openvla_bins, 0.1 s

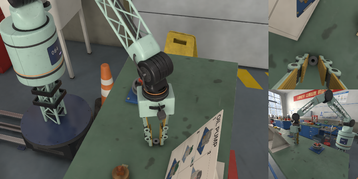R 83 187 1181, 5 75 66, -100 9 -3, 30. Camera 952, -5 -75 -66

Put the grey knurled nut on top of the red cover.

128 128 129 128 128 128 20
